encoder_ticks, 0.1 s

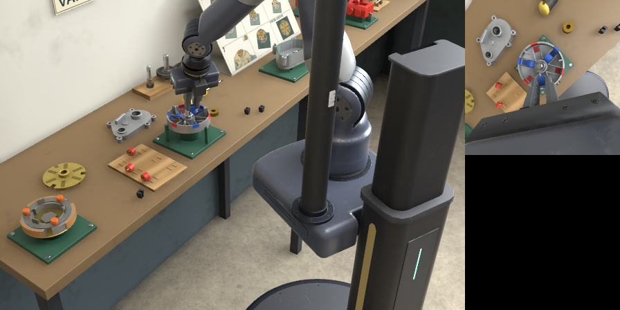R joints -38 25 110 -24 33 63, 401 206 129, 32 -3 -95, -11 -99 -1, 14. Torso joints 526. Base. Camera -786 745 894, 71 -39 -58, -49 -87 -1
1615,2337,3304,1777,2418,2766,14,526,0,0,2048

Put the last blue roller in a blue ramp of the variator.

1615,2342,3305,1774,2413,2769,0,526,0,0,2048
